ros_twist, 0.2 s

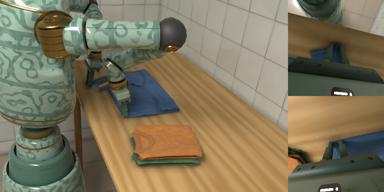R 320 -133 15, 22 0 -98, 0 100 0, 20. L 246 166 15, -17 0 -98, 0 100 0, 19. Base. Camera -13 -1089 632, 35 81 -47, 93 -36 7

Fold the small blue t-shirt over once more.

right_twist: {linear: {x: 0.000, y: 0.008, z: 0.000}, angular: {x: 0.02, y: -0.01, z: 0.00}}
right_gripper: {position: 0.014}
left_twist: {linear: {x: 0.001, y: -0.014, z: 0.000}, angular: {x: 0.03, y: 0.03, z: 0.00}}
left_gripper: {position: 0.013}
cmd_vel: {linear: {x: 0.000, y: 0.000}, angular: {z: 0.00}}
